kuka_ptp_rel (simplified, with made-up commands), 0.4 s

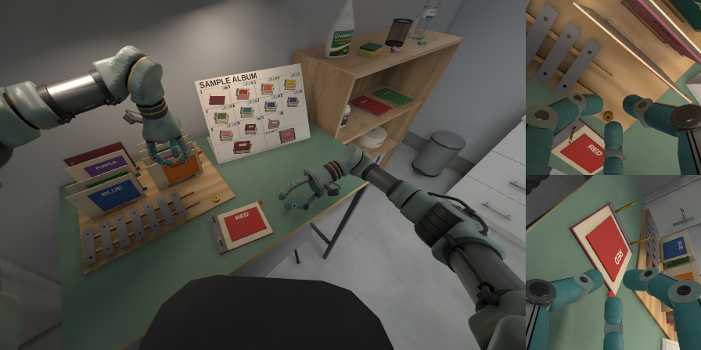R joints 57 28 -65 64 -79 100 113, 483 -41 57, -42 84 -33, 67 54 51, 22, tips 0 -19 147, 16 9 147, -16 10 147. L joints 95 47 -89 96 -127 114 27, 532 278 162, 5 1 -100, 96 28 5, 22, tips 0 19 147, 17 -10 147, -16 -9 147. Torso joints 405. Base. Camera 107 5 560, 68 4 -73, 5 -100 0

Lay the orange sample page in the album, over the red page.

R: PTP_REL {A1 -0.03, A2 0.06, A3 0.04, A4 0.17, A5 0.01, A6 -0.08, A7 0.10}
R: GRIP(22.2)
L: PTP_REL {A1 -0.22, A2 -1.57, A3 0.29, A4 -7.91, A5 -2.06, A6 1.18, A7 8.03}
L: GRIP(21.6)
